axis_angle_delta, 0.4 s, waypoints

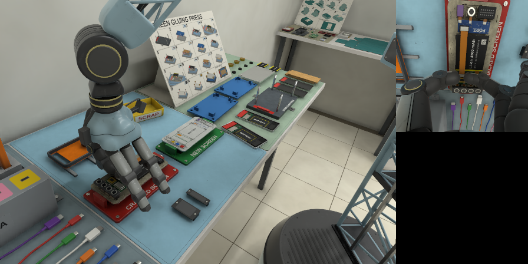R 850 91 845, -2 1 -100, -78 63 2, 6, tips 0 -16 158, 30 118 163, 0 13 160, -30 118 163. Camera 740 554 1285, -12 -82 -56, -99 7 10

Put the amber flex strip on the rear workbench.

position: -0.1 0.0 0.2; rotation: -0.85 -0.46 0.25 0.1; gripper: 0.0; thumb: 0.0 0.2 -0.1; index: 0.0 -0.8 0.5; middle: 0.0 -0.4 -0.2; ring: 0.0 -0.8 0.5
